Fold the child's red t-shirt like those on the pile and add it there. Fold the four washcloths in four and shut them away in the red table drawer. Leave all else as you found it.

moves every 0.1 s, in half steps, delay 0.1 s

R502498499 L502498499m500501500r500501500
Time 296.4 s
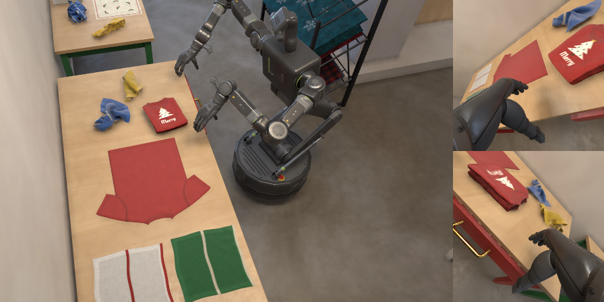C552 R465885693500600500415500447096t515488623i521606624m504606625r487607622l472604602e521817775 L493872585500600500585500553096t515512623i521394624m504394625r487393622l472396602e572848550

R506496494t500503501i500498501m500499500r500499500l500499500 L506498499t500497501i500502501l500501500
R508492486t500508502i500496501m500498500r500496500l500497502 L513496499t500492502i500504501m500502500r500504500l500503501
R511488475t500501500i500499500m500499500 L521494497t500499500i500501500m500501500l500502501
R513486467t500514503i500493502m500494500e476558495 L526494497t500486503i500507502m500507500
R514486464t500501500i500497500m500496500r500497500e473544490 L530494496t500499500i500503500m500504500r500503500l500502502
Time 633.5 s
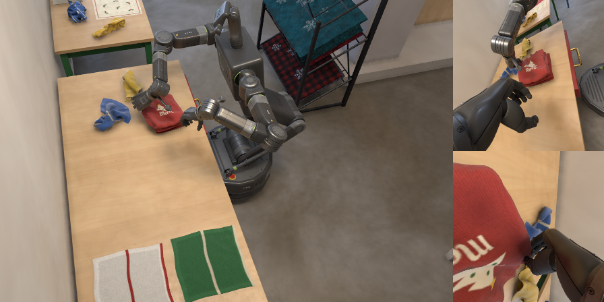C552 R410884623482574565420528447005t515539623i521559625m504558625r487558622l473559610e435830683 L480856566500600500574500432040t515480624i521426625m504426625r488426621l472424610e566833532

Rt500493501i500503500m500504500r500504500l500506500
Rt500498499m500503500
Rt499501499
hold
R502496503t500498500i500503500m500503500r500503500l500503500
hold
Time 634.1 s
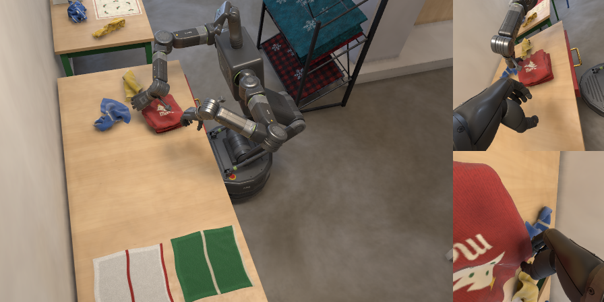C552 R410884623482574565420528447016t515531624i521562625m504563625r487563622l472565610e435830683 L480856566500600500574500432040t515480624i521426625m504426625r488426621l472424610e566833532

hold
hold
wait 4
R501490502496500500500t500499500i500501500
R500480500490500499500i500502500m500501500r500501500l500501500
R498468501482498497500
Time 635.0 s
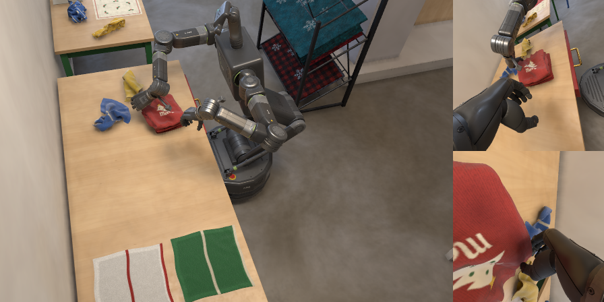C552 R410884623482574565420527447022t515529624i521565625m504566625r487566622l472568610e435830684 L480856566500600500574500432040t515480624i521426625m504426625r488426621l472424610e566833532

R498462501477498497500t500498500i500502500m500501500r500502500l500502500
R497462502473498497500
R497464502474496495500m500501500
R493470504476490491500r500501500
R491476505480484486500t500499500i500501500m500501500r500501500l500501500
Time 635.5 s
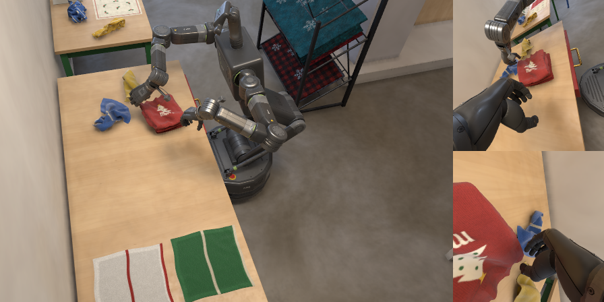C552 R409875622484586548422519440026t515526624i521567625m504567625r487568622l472570610e431828695 L480856566500600500574500432040t515480624i521426625m504426625r488426621l472424610e566833532

R490480506482482485500
R488480507482480485500m500501500r500501500
R487480510482478485500t500499500
R485480511483478482500t500499500i500501500m500501500r500501500l500501500
R484482512483478482500
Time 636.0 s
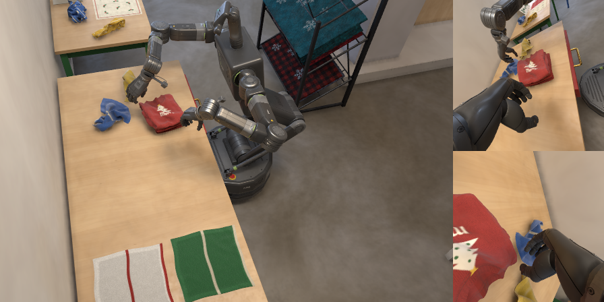C552 R407871623489594531436517425028t515525624i521568625m504568625r487569622l472571610e429830706 L480856566500600500574500432040t515480624i521426625m504426625r488426621l472424610e566833532

R481482511483480482500t500499500m500501500r500501500l500501500
R479484512481480483500
R478484513481480483500t500498500i500501500m500501500r500501500l500501500
R475486517482480485500e499514533
R473488518482478485500m500501500r500501500l500501500
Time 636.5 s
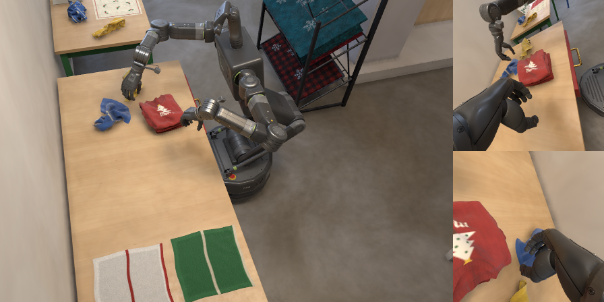C552 R402868624499599515453513413031t515524624i521570625m504570625r487570622l472572610e428834714 L480856566500600500574500432040t515480624i521426625m504426625r488426621l472424610e566833532

R472490519484478484500
R472492519483478482500i500501500m500501500l500501500
R470494520483480482500
R469494523481480483500t500499500m500501500r500501500l500501500
R474496520486484487500
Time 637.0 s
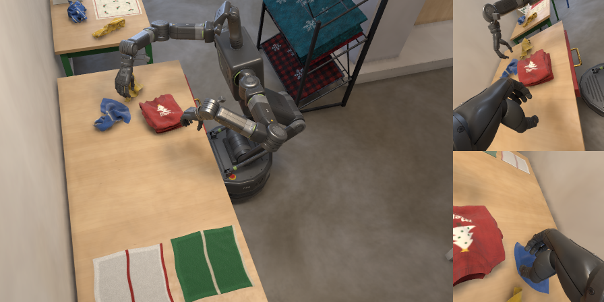C552 R396866628510599503469506405033t515523624i521571625m504571625r487571622l472573610e428838718 L480856566500600500574500432040t515480624i521426625m504426625r488426621l472424610e566833532

R481496516488488491500
R491498508
hold
R501498502500498500500
hold
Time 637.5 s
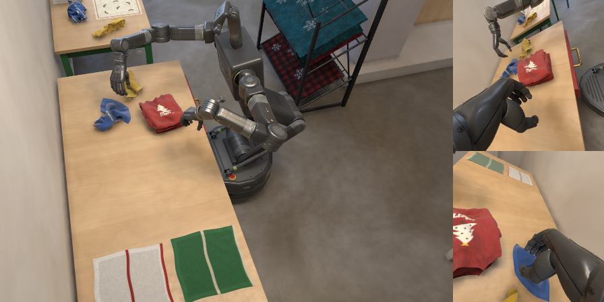C552 R391866630517598496478500402034t514523624i521571625m504571625r487572622l472574610e428840717 L480856566500600500574500432040t515480624i521426625m504426625r488426621l472424610e566833532

hold
hold
Rt505502501i500505501m500501500
Rt528514498i501519500m500513503r500505501l500501500
Rt548535486i503547491m500539502r499525501l497510499
Rt547553469i504557480m500559492r497547495l493526494
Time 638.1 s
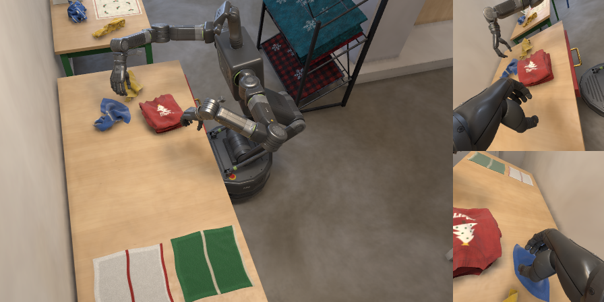C552 R391866630517598496479500402036t523525625i521578626m504575626r487573622l472574610e428840717 L480856566500600500574500432040t515480624i521426625m504426625r488426621l472424610e566833532

Rt521561457i504546477m501561479r496558481l490537486
Rt495550461i503523484m501538481r497545476l492534481
Rt485530477i501509492r498525481
Rt489513489i501507493m500509491l498509492
Rt495504498m500507493r500504496l499506493
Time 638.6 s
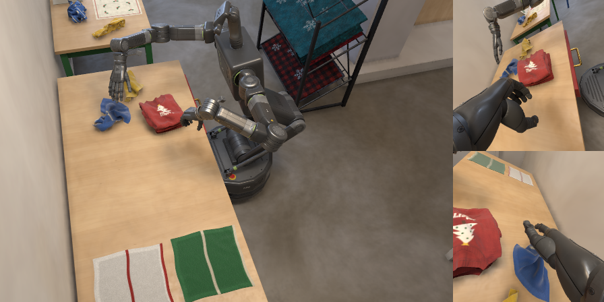C552 R391866630517598496479500402026t559602575i526639602m504647609r483642600l461618591e428840717 L480856566500600500574500432040t515480624i521426625m504426625r488426621l472424610e566833532

Rt498502499r500502498 Lt505498500i500496500m500499500
Lt530484498i501480500m500487503r499495501l500498499
Rt499500501 Lt549463485i503458493m500462501r498479502l497490498
Lt547444468i505443478m500440490r497458496l493476493
Lt519436456i504457477m500442479r496446483l490464484
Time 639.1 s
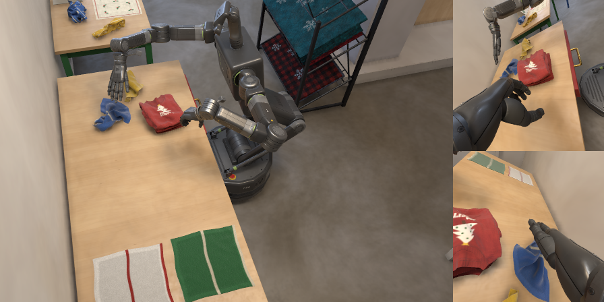C552 R391866630517598496479500402029t556604574i527643597m504654602r483645598l460623585e428840717 L480856566500600500574500432046t555458618i523395623m504400629r486412623l471418608e566833532

Lt489447461i502476482m501465481r497457480l491467480
Lt484470478i501491492m501486489l495482487
Li501493493m500491491r499490491l498492493
Lt497497498r500493493l499495495
R509498499498498501500 L495500512501502502500t498499500i500498497
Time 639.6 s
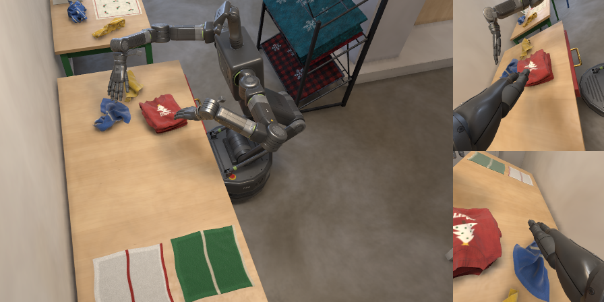C552 R391866630517598496479500402030t556604574i527643597m504654602r483645597l460623585e428840717 L480856566500600500574500432028t557396574i527358599m504349605r483360602l461380589e566833532

R525498495497494502500 L487506529502504503500t499500501r500497497
R542500489492486502500 L475516552506508506500
R560504484487480505500 L463522572510512508500
R568510481482476506500 L456528584512516509500t501500500
R568510481482474506500e506532518 L456530584512516509500
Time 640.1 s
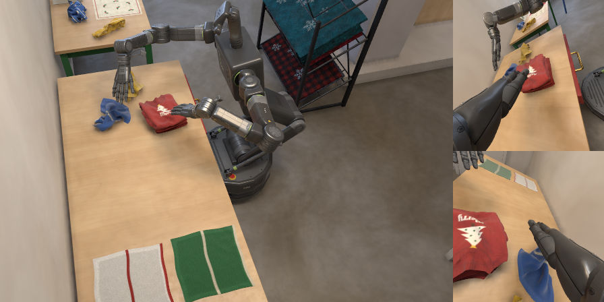C552 R399866627515599493487495401030t556604574i527643597m504654602r483645597l460623585e428844719 L475859574497600504570505429029t556396575i527357597m504347602r483356598l460377585e562834530

R564514483482474506500e505528513 L459532577513516511500t501500500
R560516484483474507500 L464532570513516511500t499500500
R555520487483474507500 L469534562513516511500
R547522489484474505500 L472534556513514511500t499500500e462514499
R539524491484474505500 L476536546513514511500e468512500
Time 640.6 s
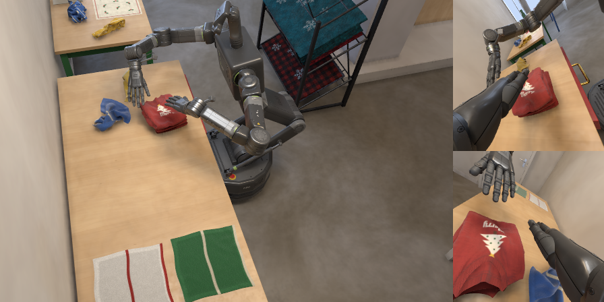C552 R414870622512598482509480402030t556604574i527643597m504654602r483645597l460623585e430852723 L465867593491598516559518421030t556396575i527357597m504347602r483355598l460377585e548838529

R533524493482474506500 L480536537513516511500
R525526495482474506500 L486538527513516511500
R515526498482476506500 L492536518512514512500
R508530502487480505500 L497538511510510508500
R504532502 L500538504505506504500
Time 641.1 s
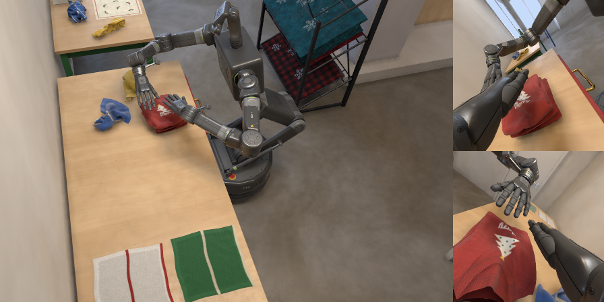C552 R421878620513594470533467412030t556604574i527643597m504654602r483645597l460623585e433863723 L460877601484594529545533417030t555396575i527357597m504347602r483355598l460377585e543843529

R502536503 L501542502
R501542502 L501542502
R501542502 L502538503
R501532502 L501530502
R502522503 L501520502
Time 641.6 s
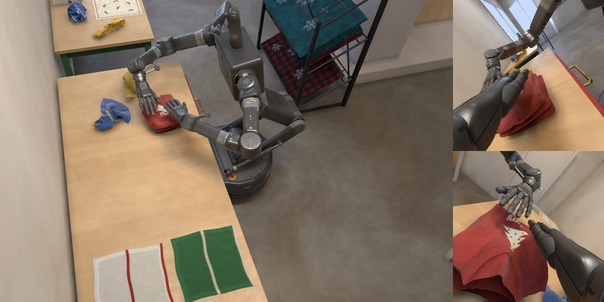C552 R421886620513594468536466413030t556604574i527643597m504654602r483645597l460623585e434867723 L460887602484594531543535417030t555396575i527357597m504347602r483355598l460377585e543845529

hold
hold
hold
R501502502 L501502502
R501508502 L501508502
R501518502 L501518502
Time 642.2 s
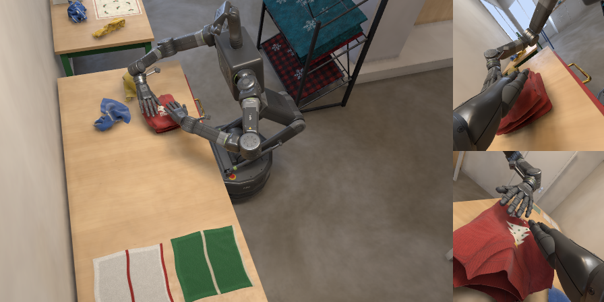C552 R421890620513594469536466413030t556604574i527643597m504654602r483645597l460623585e435869723 L460890602484594531543534417030t555396575i527357597m504347602r483355598l460377585e543846529

R501522502e503504501 L502522503
R501526502 L502526503
R501524502 L501524502
R501526502 L501526502
R501526502 L501526502
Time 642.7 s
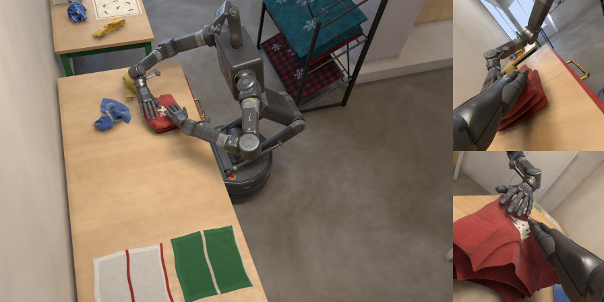C552 R421895620513594469536466413030t556604574i527643597m504654602r483645597l460623585e436870723 L460895602484594531543534417030t555396575i527357597m504347602r483355598l460377585e543848530

R501526502 L501526502
R502524503 L501524502
R501520502m500499500 L501520502
R502518503 L501516502
R501516502
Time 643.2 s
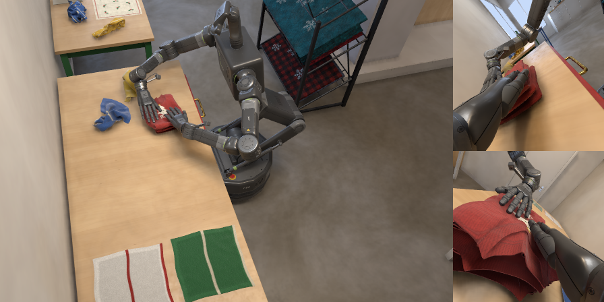C552 R421901620513594467535465413031t556604574i527645596m504656600r482646597l460623585e438873723 L460901602483594531543535417031t555396575i527355595m504345600r483355597l460377585e542850530

Ri500498502m500497501 L501508502i500502503m501503504
Rr500499502 Li500503504m501504505
Ri500497503m500496502 Lt500499500
Rm500496504r500498503 Li500504505m501505506r499502502
Ri500496505m500495505r501497503 Lr499502503
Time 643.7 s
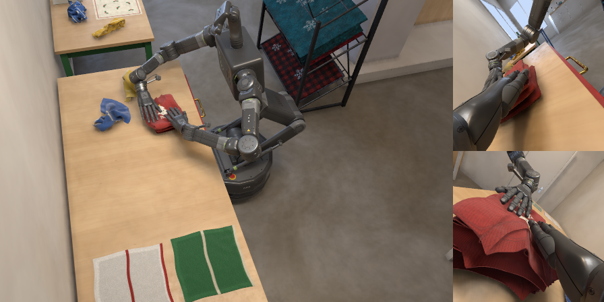C552 R421902619513593466535464414032t556604574i527645594m504656597r482646596l460623585e438874723 L460902602483593532543537418032t556396575i527355595m504344599r483354596l460377585e542851530

Rm500493508 Li500504505m501506506
Ri500495506m500494507 Li500505505m501506507
Rm500493509 Lm501506507
Ri500495506 Lm501506507
Ri500495506m500493509 Lt501500500i500505505m501507507
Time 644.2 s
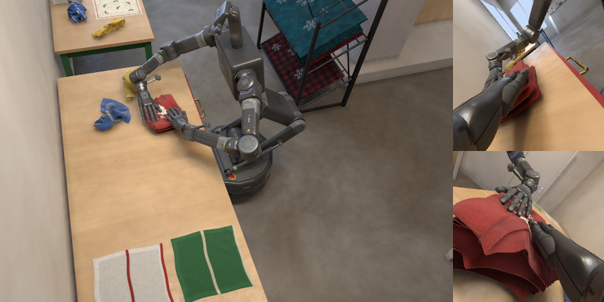C552 R421902619513593466535463414031t556604574i527645595m504655599r482645597l460623585e438874723 L459902602482593533543537418030t555396574i527356596m504345600r482355597l460377585e542851530

Ri500495506m500494508
Ri500495506 Lm501507507
Ri500494505m500493508 Lt501500500i500504505r499502501
hold
Rm500493508r501499501 Lt499500500i500504506m501507508r500502501
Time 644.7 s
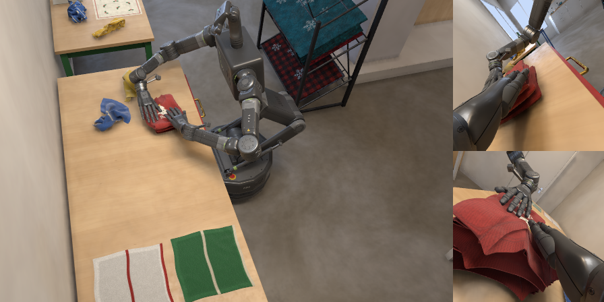C552 R421901619514593466535463414030t556604574i527643596m504655601r482645598l460623585e438875723 L459902602482593533543537418030t557397574i527356596m504346601r482355597l460377585e542851530

Ri500495505m500493508 Lt497499500
Ri500495506m500492508 Lt496499500
Rm500492509 Lt499500500i500503503
Rr501499501
R501508506i500495506 L503506501r500501501
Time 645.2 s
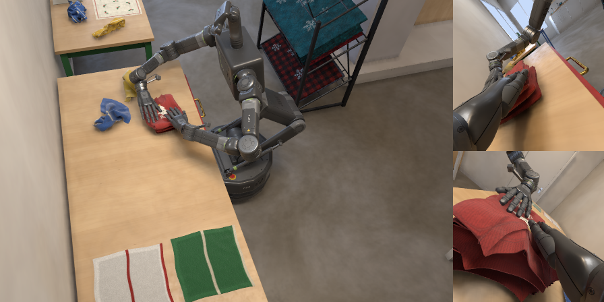C552 R421901619514593465535463414030t556604574i527643597m504654601r482644598l460623585e438875723 L459902602482593533543537418030t555396574i527356596m504346601r482356597l460377585e542851530

R501502506m500492509 L503500501i500505505m501508508
R500494504m500492508 L504490500
R500484504m501492508r501500500 L504480500
R500474504r501500500 L503472501r500500501
R500468504i500498502m500495504 L503466501i500501501m500504504r500499500
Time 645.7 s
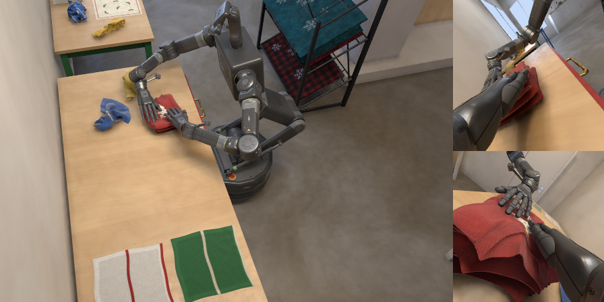C552 R421899619513593467535464414026t556604574i527640601m505650606r483644598l460623585e438873723 L460899602483593532543536417026t556396574i527360600m505351606r482357598l460377585e543850530

R502464503i501500500m500497502r499501499 L501462502i500499498m500501502r500499499
R502462503i500503496m500500499 L501460502i500497496m499496497e501484497
R502462503i500504495m500504496 L501462502i500497497m499494494e499484498
R501462502m500506494 L501462502e499484498
R501464502i500502498m500505495 L501466502i500499499m500497496
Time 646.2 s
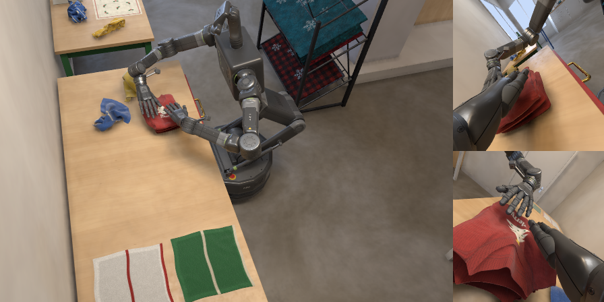C552 R421890620513594469536466413027t556604574i527642597m505650605r482645597l460623585e435868723 L460890602484594530543534417029t556396574i527357597m504348604r482356597l460377585e543846529

R501472502 L501472502
R501480502m500502499 L502480503
hold
hold
R501498502m500500499
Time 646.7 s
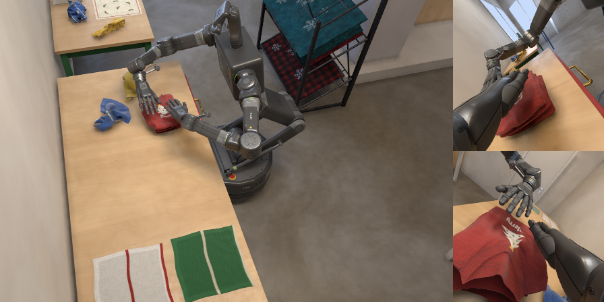C552 R421886620513594469536466413030t556604574i527643597m505654602r482645597l460623585e434867723 L460886602484594531543534417030t556396574i527357597m504346602r482355597l460377585e543845529

Rm500501498
hold
R496498514503502501500m500501498 L504494495497498499500
R491496528503504501500m500502497 L511490487496496498500
R483494550506508503500e499484542 L518482476494490497500
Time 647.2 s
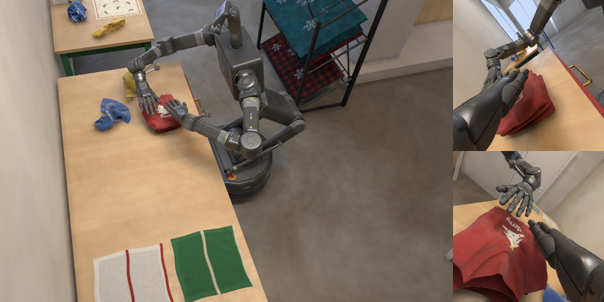C552 R420886622512594470535467412028t556604574i527643597m505651605r482645597l460623585e434866724 L461885600484594529545533417030t556396574i527357597m504346602r482355597l460377585e545844529

R477494564509512504500m500503497 L525476467493486495500
R475494568511516503500 L527474463490486494500
R478498561511516503500m500503496 L526476462489486493500
R482498545511514503500m500502497 L521476465489486493500
R489498529511514503500m500500499 L518478467492486493500
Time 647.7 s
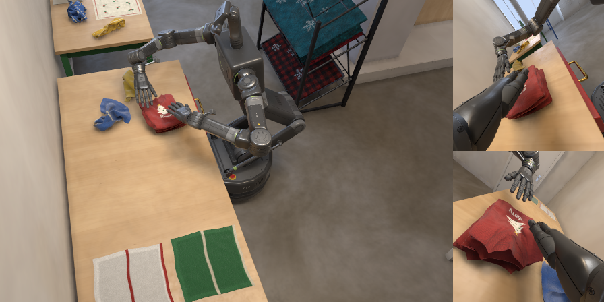C552 R415885635507597476526475407030t556604574i527643597m505654602r482645597l460623585e435863735 L466880592486597521555525420030t556396574i527357597m504346602r482355597l460377585e553839529

R496498516508510502500m500499501 L514480469492488493500
R500502507 L514482469493490495500
R501506502 L511480471495490496500
R501512502 L511480471495490496500
R501516502 L510482473495490496500
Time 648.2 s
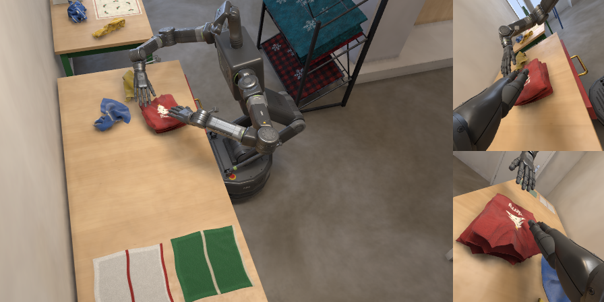C552 R413886638505598480521479404029t556604574i527643597m505653602r482645597l460623585e435862738 L469875583489598514564518425030t556396574i527357597m504346602r482355597l460377585e561836530

R501520502 L508484474494492494500
R501522502 L507484477494492494500
R501526502 L508484479495490496500
R502530503 L509486481495490496500
R502530503 L508486482495492496500
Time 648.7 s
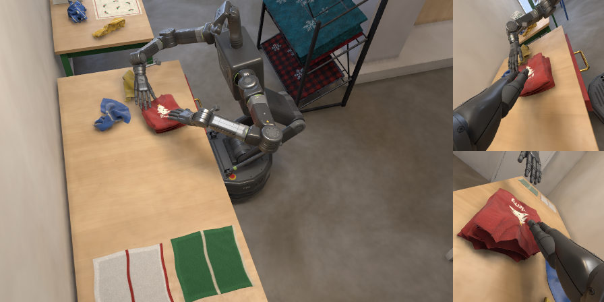C552 R414893638505598480521479404029t556604574i527643597m505653602r482645597l460623585e437865738 L471872576492599509570512430030t556396574i527357597m504346602r482355597l460377585e564835531

R501526502 L505488485495492496500
R501522502m499500500 L504492491496494498500
R501514502
Rm499498502
Rm500497504
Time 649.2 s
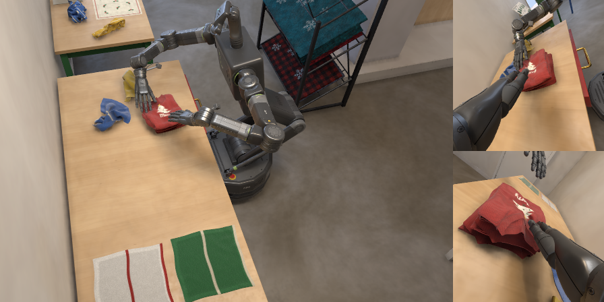C552 R413897638505598479521478405031t556604574i527644596m504656599r482645597l460623585e438867738 L472871574493600506573509433030t556396574i527357597m504346602r482355597l460377585e565834531

Ri500499502m500496504
Rm500496505
Ri500498502m499495505
Ri500498502m499495506
L501496502
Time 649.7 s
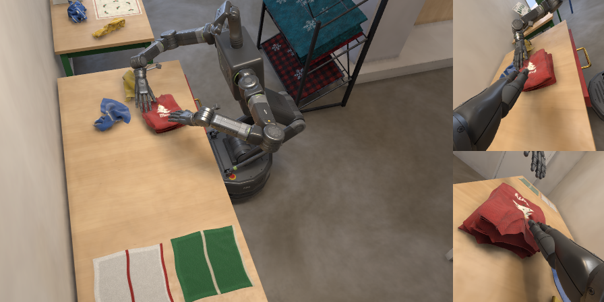C552 R413897638505598478521478405031t556604574i527644596m505655600r482645597l460623585e438867738 L472871574493600506573509433030t556396574i527357597m504346602r482355597l460377585e565834531

Rm499495506
R502500503
R502492503i500498502m499494506e494488501 L500494500497498499500
R502482503m500494506 L499490498497496499500
R499470503m500495506 L498486497499494498500
R499462503 L500484496499494498500
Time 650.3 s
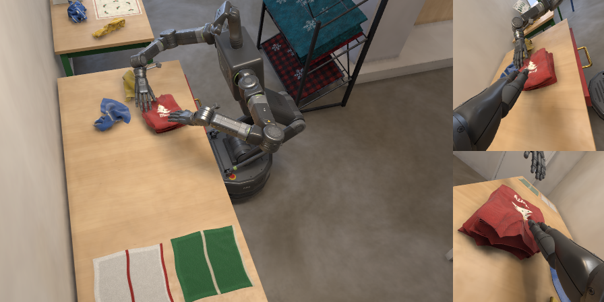C552 R414895638505598479521478405028t556604574i527642598m504651604r482645597l460623585e437866739 L472870573494600505574508434030t556396574i527357597m504346602r482355597l460377585e564834531

R501456502i500501499 L499482494499494498500
R502456503m500500499 L497484495497494499500
R501458502m500503496 L494486494497492499500
R501460502500502500500m500504495 L494486494498492497500
R501460502503510501500 L494486494498492497500
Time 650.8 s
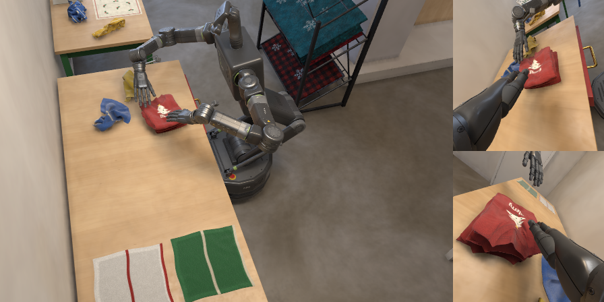C552 R413885638504598480521479404028t556604574i527643597m504651604r482645597l460623585e435862738 L471867571495600504578506438030t556396574i527357597m504346602r482355597l460377585e563834531

R496462505506520499500 L494486494499494498500
R490462511509528499500 L495488496497492499500
R483464515509532499500 L494488497499492498500
R476462519509532499500e494462513 L493488495499492498500
R469464523511532498500 L492488493499492498500
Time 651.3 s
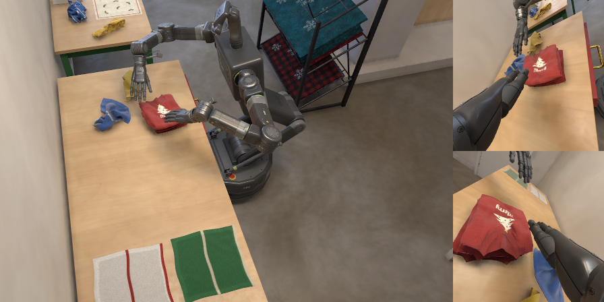C552 R410876640501599486499486401029t556604574i527643597m504653602r482645597l460623585e433854740 L469864569497600503583504444030t556396574i527357597m504346602r482355597l460377585e561835530

R462466529511532498500 L492488493496492498500
R456466532509534499500 L491488496497492499500
R451466535509532499500 L489490497499492498500
R449468539511532498500 L488490495499492498500
R444468542511532498500 L488492495498492497500
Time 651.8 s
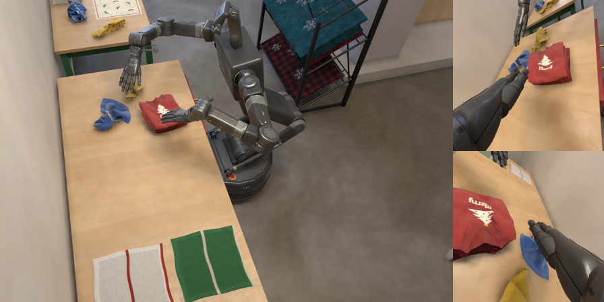C552 R399868648500600495471495404029t556604574i527643597m504653602r482645597l460623585e433846742 L466862567499600501586502450030t556396574i527357597m504346602r482355597l460377585e557835530

R445472541509532499500 L488492495499492498500
R455476533507526500500 L491494496499494498500
R468484525504516500500 L495494499
R486490513503508501500 L498496501498498501500
R496496505
